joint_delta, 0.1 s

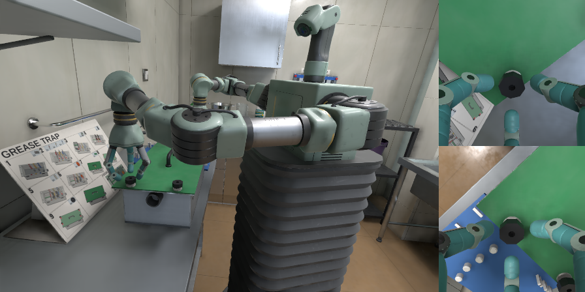R joints 113 82 -107 134 -121 112 -167, 318 -374 197, 1 0 -100, 100 6 1, 45, tips 0 -31 146, 27 16 147, -26 15 146. L joints 85 4 -72 67 -149 130 165, 572 -7 194, 0 0 -100, -88 47 0, 46, tips 0 31 147, 27 -15 147, -27 -16 147. Torso joints 435. Base. Camera 469 618 492, -24 -92 -32, -97 23 7

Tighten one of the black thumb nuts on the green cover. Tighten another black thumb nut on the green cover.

R493500497501497491505498t500502500i498499500m502499500 L495501500503498497503498t500498500i498501500m502501500 B500500500
